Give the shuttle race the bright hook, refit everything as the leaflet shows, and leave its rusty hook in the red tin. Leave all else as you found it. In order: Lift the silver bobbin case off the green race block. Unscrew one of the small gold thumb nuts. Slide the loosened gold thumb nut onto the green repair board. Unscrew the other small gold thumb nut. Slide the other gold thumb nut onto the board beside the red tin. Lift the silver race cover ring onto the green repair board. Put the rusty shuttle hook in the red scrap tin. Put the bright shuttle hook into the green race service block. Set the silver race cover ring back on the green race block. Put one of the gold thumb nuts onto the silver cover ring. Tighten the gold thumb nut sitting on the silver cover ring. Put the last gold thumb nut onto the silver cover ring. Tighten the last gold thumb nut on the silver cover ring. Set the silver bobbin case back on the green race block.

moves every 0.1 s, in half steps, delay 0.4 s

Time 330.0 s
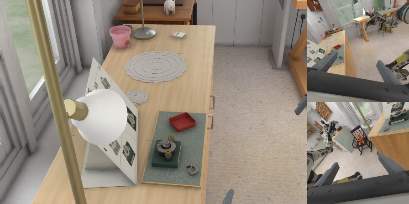C536 R611709510432532434447541574110e704730523 L542694408529527592581544462110e573726330

hold
B504500505
B515500519
B530501537
R496502500 L497502499 B543502553
B551503562
R497500499 L499502498 B553503565
L499502498 B550503562
B542502552
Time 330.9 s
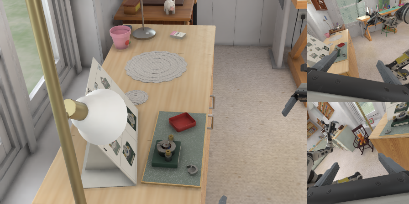C536 R597709509437532429442541570110e693730528 L535693402522527594584544468110e572726327

B529501537
B514501519
L504498503
R505498502 L502498504
hold
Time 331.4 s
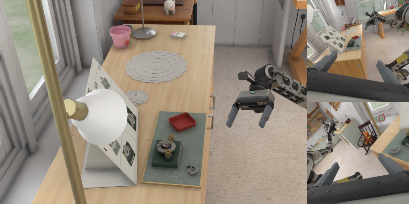C536 R553709500454532417428541556110e642730539 L516694382501527596589544487110e568726317

R500500500
hold
hold
R482502505509506491460
R461504512519514481460
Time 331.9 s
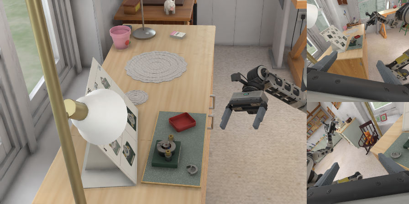C536 R550709498456532416427541554110e635730539 L515694380499527596589544488110e568726315

R438512519526520473460
R420518524529526469460
R405526530531530468466
R398528534531534470500
R396532535533536473500
R396534535535538477500
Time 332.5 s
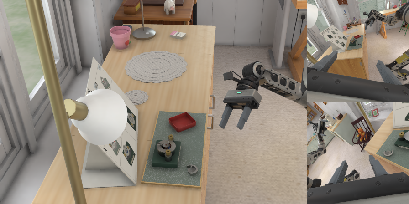C536 R542710501454547425437543565061e630720546 L515694380499527596589544488110e568726315

R397536537534540479500
R402538536532542483500e401400471
R413538533532542488500
R426538528534542491500
R449532523528538494500
